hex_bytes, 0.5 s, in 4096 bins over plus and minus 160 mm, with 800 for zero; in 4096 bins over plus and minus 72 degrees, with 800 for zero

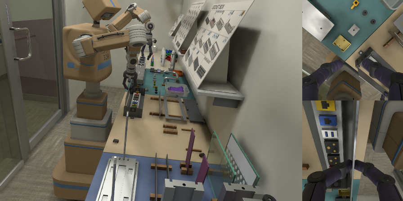R -89 509 1316, -3 95 31, -100 -4 2, 0, tips 0 -6 145, 0 7 146. L 2 345 1602, 0 100 0, 69 0 -72, 32, tips 0 24 146, 0 -24 147. Base. Camera 627, 5 40 91, 99 -12 0

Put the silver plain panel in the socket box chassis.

81F7FF85D800800800FFF800800800800800800800800800800800800BEC800800800800800800800800800
